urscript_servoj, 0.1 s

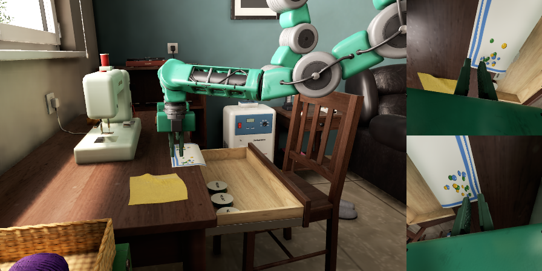R joints -4 -19 39 81 137 123 51, 420 -209 127, 2 0 -100, 100 -1 2, 16. L joints -33 -10 56 47 142 113 86, 419 -33 127, 2 0 -100, -100 1 -2, 16. Torso joints 303. Base. Camera 451 789 436, -13 -95 -28, -99 14 -2
servoj([-0.0635, -0.3334, 0.6765, 1.4109, 2.3981, 2.1501, 0.8955]) # right
rq_move(217) # right
servoj([-0.5777, -0.1747, 0.9757, 0.8275, 2.4846, 1.9676, 1.4976]) # left
rq_move(216) # left
set_torso([0.303])
set_base([0.000, 0.000, 0.0000])

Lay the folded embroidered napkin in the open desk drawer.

servoj([-0.0648, -0.4049, 0.6982, 1.5269, 2.4158, 2.1127, 0.9179]) # right
rq_move(202) # right
servoj([-0.6030, -0.2643, 1.0326, 0.9293, 2.4350, 1.9615, 1.5214]) # left
rq_move(202) # left
